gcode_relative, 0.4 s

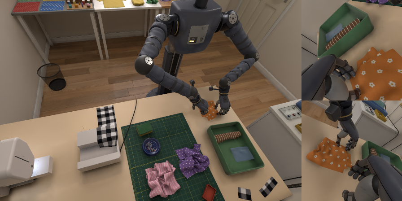R 462 -51 853, -8 4 -100, 37 93 0, 34, tips 15 22 125, 21 71 125, 4 72 125, -12 72 122, -27 74 109. L 471 140 769, 0 0 -100, -99 10 0, 29, tips 15 -25 124, 21 -69 126, 4 -69 125, -13 -70 122, -27 -72 109. Base. Camera 874 -573 1677, -54 23 -81, 28 96 8

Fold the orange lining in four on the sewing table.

T1 G91 G1 X0.0 Y0.0 Z0.0 A0.0 B0.0 C0.0 S34.6
T2 G91 G1 X-0.3 Y-0.2 Z-4.5 A0.0 B0.0 C0.0 S29.5
